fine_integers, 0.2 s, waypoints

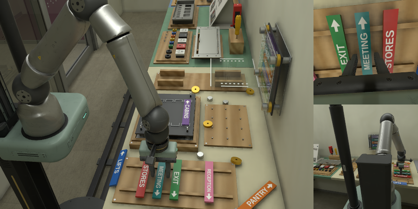R 473 -124 21, 0 -1 -100, -100 0 0, 39. Base. Camera 609 -786 786, -15 79 -59, 99 14 -7
47336,-12382,2109,22164,-22187,97,3884,0,0,0

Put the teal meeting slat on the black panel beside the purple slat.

47345,-12383,2146,22259,-22180,-55,3184,-2,-20,0
